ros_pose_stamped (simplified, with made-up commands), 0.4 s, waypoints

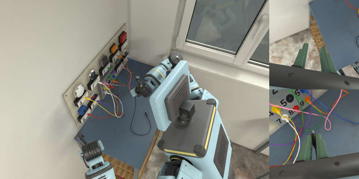R 552 -208 181, 62 -35 -70, -49 -87 -1, 11. L 527 338 311, 35 -23 -91, -56 -83 0, 28. Base. Camera 177 586 1279, 25 -57 -78, -91 -42 1
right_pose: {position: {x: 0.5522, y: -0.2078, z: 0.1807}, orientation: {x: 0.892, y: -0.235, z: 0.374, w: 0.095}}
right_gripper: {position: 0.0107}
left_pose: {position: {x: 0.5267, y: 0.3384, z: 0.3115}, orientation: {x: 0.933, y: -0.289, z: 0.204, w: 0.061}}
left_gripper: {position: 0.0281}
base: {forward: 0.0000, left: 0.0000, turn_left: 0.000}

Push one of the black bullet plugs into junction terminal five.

right_pose: {position: {x: 0.6557, y: -0.2388, z: 0.1782}, orientation: {x: 0.919, y: -0.067, z: 0.387, w: 0.029}}
right_gripper: {position: 0.0000}
left_pose: {position: {x: 0.5271, y: 0.3387, z: 0.3112}, orientation: {x: 0.933, y: -0.289, z: 0.204, w: 0.061}}
